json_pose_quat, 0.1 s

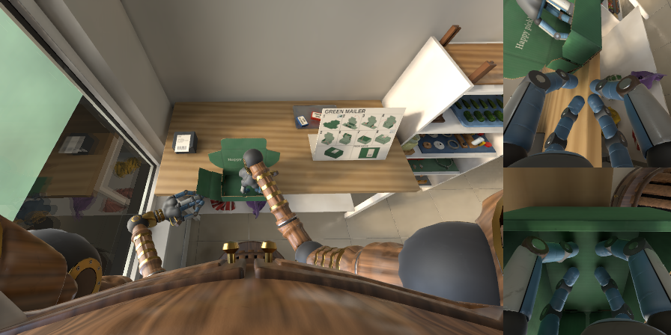R 500 -10 871, 0 0 -100, -71 70 0, 43, tips 0 -31 179, 31 -1 179, 0 31 179, -33 0 179. L 423 260 884, 50 -81 -32, -87 -44 -22, 20, tips 0 20 179, 32 -1 179, 0 -20 179, -15 0 179. Base. Head -1 62. Camera 96 2 1835, 47 -1 -88, -2 -100 0
{"right": {"position": [0.500, -0.010, 0.871], "rotation": [0.001, -0.384, 0.923, 0.002], "gripper": 0.043, "thumb": [0.000, -0.031, 0.179], "index": [0.031, -0.001, 0.179], "middle": [0.000, 0.031, 0.179], "ring": [-0.033, 0.000, 0.179]}, "left": {"position": [0.423, 0.260, 0.884], "rotation": [0.221, 0.658, -0.478, 0.538], "gripper": 0.020, "thumb": [0.000, 0.020, 0.179], "index": [0.032, -0.001, 0.179], "middle": [0.000, -0.020, 0.179], "ring": [-0.015, 0.000, 0.179]}, "base": [0.000, 0.000, 0.000], "head": [-0.016, 1.081]}

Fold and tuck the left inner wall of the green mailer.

{"right": {"position": [0.499, -0.013, 0.865], "rotation": [0.000, -0.384, 0.923, 0.001], "gripper": 0.048, "thumb": [0.000, -0.035, 0.180], "index": [0.034, -0.001, 0.180], "middle": [0.002, 0.032, 0.180], "ring": [-0.032, 0.001, 0.179]}, "left": {"position": [0.424, 0.248, 0.899], "rotation": [0.215, 0.617, -0.538, 0.532], "index": [0.035, 0.001, 0.180], "ring": [-0.014, 0.000, 0.179]}, "head": [-0.014, 1.081]}
